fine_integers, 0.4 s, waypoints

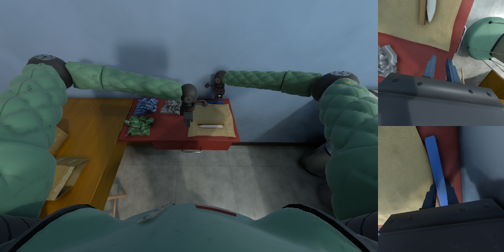R 892 -209 777, 7 -1 -100, 100 -1 7, 24. L 605 2 862, -1 1 -100, -100 2 1, 25. Base. Head 0 52. Camera 141 -1 1432, 61 0 -79, 0 -100 0
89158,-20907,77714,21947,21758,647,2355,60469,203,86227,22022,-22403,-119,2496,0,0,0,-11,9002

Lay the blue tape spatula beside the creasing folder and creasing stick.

89256,-20979,77725,21913,21723,742,1355,60481,182,86216,22020,-22401,-119,2496,0,3,0,11,8990
